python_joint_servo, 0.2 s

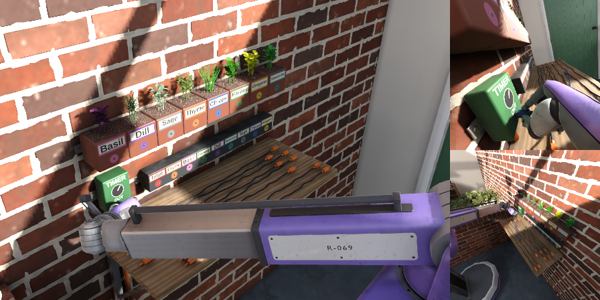R joints -28 75 278 -70 -81 168, 837 183 89, 81 -26 -53, -25 -96 9, 0, tips 8 44 118, 16 64 123, 7 33 70, -8 29 64, -17 31 57. Torso joints 712. Base. Camera -40 696 878, 58 -62 -53, -73 -68 0
arm.servo_j([-0.486, 1.306, 0.278, -1.214, -1.407, 2.926])
arm.gripper.move(0.000)
arm.move_thumb(0.008, 0.044, 0.118)
arm.move_index(0.016, 0.064, 0.123)
arm.move_middle(0.007, 0.033, 0.070)
arm.move_ring(-0.008, 0.029, 0.064)
arm.move_little(-0.017, 0.031, 0.057)
torso.move(0.712)
base.move(0.000, 0.000, 0.000)

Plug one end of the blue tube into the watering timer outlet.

arm.servo_j([-0.480, 1.307, 0.287, -1.216, -1.393, 2.921])
arm.move_thumb(0.022, 0.079, 0.094)
arm.move_index(0.026, 0.017, 0.096)
arm.move_ring(-0.008, 0.029, 0.063)
arm.move_little(-0.016, 0.031, 0.057)
